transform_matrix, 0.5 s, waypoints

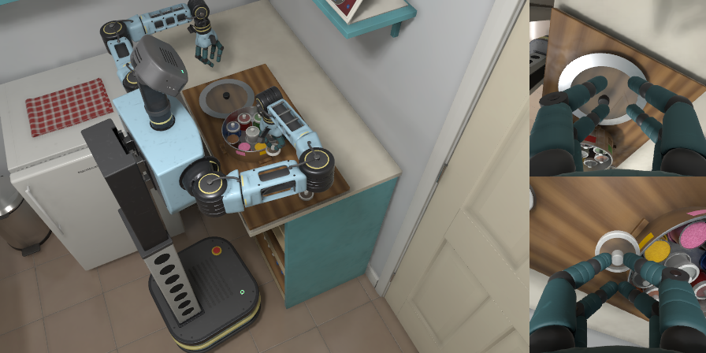R 400 -11 132, 10 4 -99, -49 87 -1, 10, tips 19 -13 131, 19 13 131, -19 8 129, -19 -7 129. L 408 467 150, 4 -10 -99, 95 30 0, 21, tips 18 18 131, 19 -19 131, -19 -18 131, -19 18 131. Base. Camera -129 -873 1337, 28 51 -81, 85 -53 -4
right matrix: -0.867 -0.488 0.101 0.400 -0.486 0.873 0.044 -0.011 -0.110 -0.011 -0.994 0.132; gripper: 0.010; thumb: 0.019 -0.013 0.131; index: 0.019 0.013 0.131; middle: -0.019 0.008 0.129; ring: -0.019 -0.007 0.129
left matrix: -0.299 0.954 0.037 0.408 0.948 0.301 -0.104 0.467 -0.111 0.004 -0.994 0.150; gripper: 0.021; thumb: 0.018 0.018 0.131; index: 0.019 -0.019 0.131; middle: -0.019 -0.018 0.131; ring: -0.019 0.018 0.131
base: 0.000 0.000 0.000

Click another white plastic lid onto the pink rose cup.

right matrix: -0.789 -0.608 0.088 0.347 -0.605 0.794 0.063 0.095 -0.108 -0.003 -0.994 0.114; gripper: 0.000; thumb: 0.019 -0.011 0.130; index: 0.019 0.007 0.129; middle: -0.019 0.007 0.129
left matrix: -0.299 0.954 0.035 0.409 0.947 0.301 -0.110 0.467 -0.115 0.000 -0.993 0.150; index: 0.019 -0.018 0.131; middle: -0.019 -0.017 0.131; ring: -0.019 0.019 0.131
